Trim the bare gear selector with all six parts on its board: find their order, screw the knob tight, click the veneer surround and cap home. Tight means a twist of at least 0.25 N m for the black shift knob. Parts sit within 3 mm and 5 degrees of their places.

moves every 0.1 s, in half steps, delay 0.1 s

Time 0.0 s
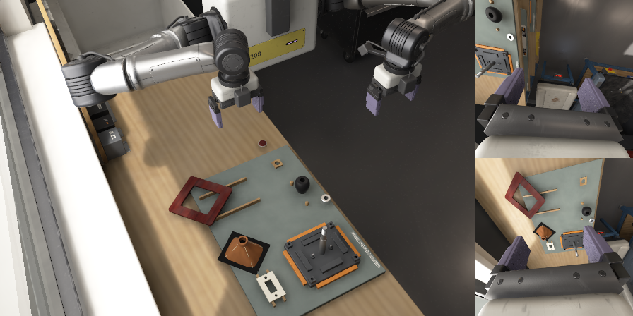C548 R489697459500600500590500544094e408666459 L581702469500600500590500545094e633669530

hold
L500498500
R500502500 L500494500
Re498494499 L500488500e500488500
Re498488499 L500484500e500482500
Re498486499 L500480500e500478500
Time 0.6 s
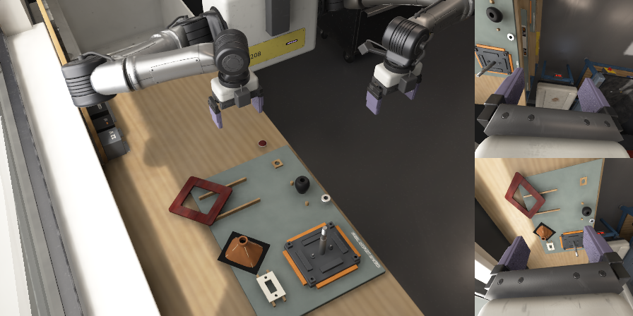C548 R489697459500600500590500545094e408664459 L581700469500600500590500545094e633666531

Re497486497 L500476500e500476500
Re497482497 L500470500e500468500
Re497480497 L500466500e500466500
R500502500e497478497 L500464500e500464500
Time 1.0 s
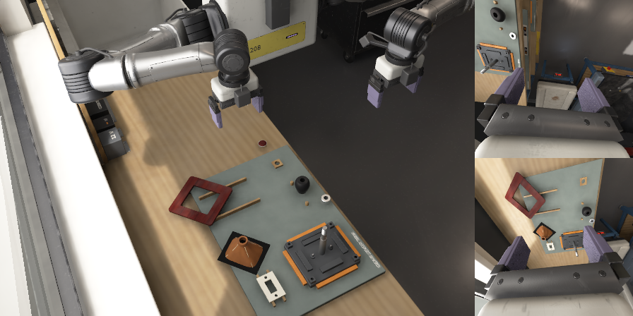C548 R489697459500600500590500544094e408661459 L581694469500600500590500545094e633660530

Re497476497 L500462500e500460500
Re497476497 L500460500e500458500
Re499476496 L500458500e500458500
Re499476496 L500456500e500458500
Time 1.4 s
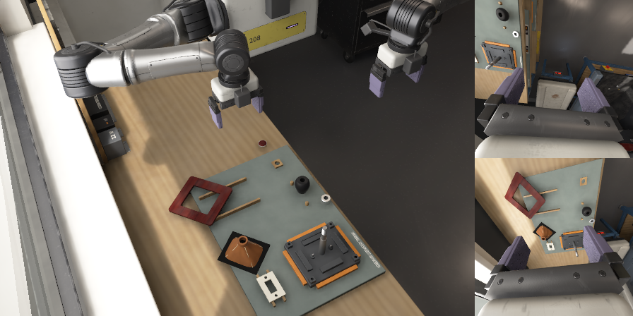C548 R489697459500600500590500544094e407655458 L581685469500600500590500545094e633651531

Re499476496 L500456500e500458500
Re499476496 L500458500e500458500
Re499474496 L500460500e500460500
Re499474496 L500462500e500460500
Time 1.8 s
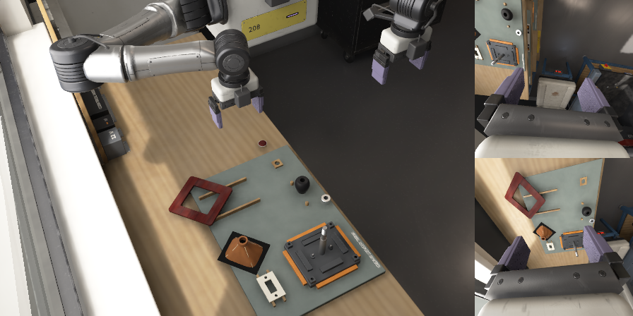C548 R489697459500600500590500544094e407650457 L581675469500600500590500545094e633642530

Re501476496 L500464500e500462500
R500498500e501480498 L500468500e500468500
Re499484498 L500474500e500474500
Re499486498 L500476500e500476500
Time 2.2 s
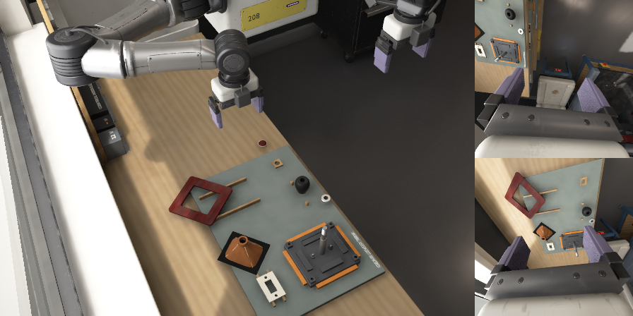C548 R489697459500600500590500544094e407645456 L581668469500600500590500545094e633634531

Re499488498 L500480500e500480500
L500486500e500486500
L500492500
hold
